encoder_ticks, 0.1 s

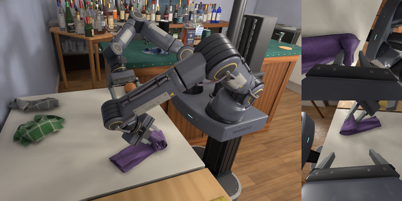R joints 31 52 57 99 -24 51 -70, 453 -27 888, -12 66 -74, 98 17 0, 110. L joints 9 55 12 75 -11 94 -58, 431 170 830, -67 -23 -71, -67 -23 71, 44. Torso joints 443. Base. Camera 685 681 1301, -37 -79 -49, -91 40 4
2406,2634,2694,3174,1776,2632,1252,110,2156,2671,2190,2897,1927,3114,1385,44,443,0,0,2048

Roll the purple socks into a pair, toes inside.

2406,2634,2694,3174,1776,2632,1252,110,2155,2672,2190,2875,1926,3132,1382,47,443,0,0,2048
